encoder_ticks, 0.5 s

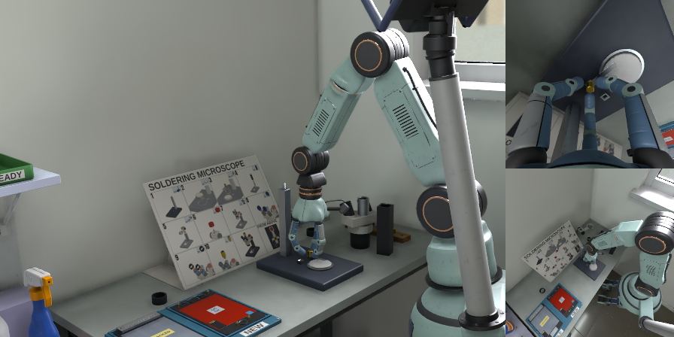R joints 20 12 127 8 31 -109, 330 -128 47, 2 0 -100, 14 99 1, 23, tips 0 -19 146, 17 10 147, -17 10 147. Torso joints 195. Base. Camera -146 1405 673, 37 -90 -24, -93 -37 -4
2280,2181,3494,2142,2399,810,23,0,-19,146,17,10,147,-17,10,147,195,0,0,2048

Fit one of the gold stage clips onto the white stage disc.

2284,2123,3476,2129,2474,823,23,0,-19,146,16,10,147,-17,10,146,195,0,0,2048
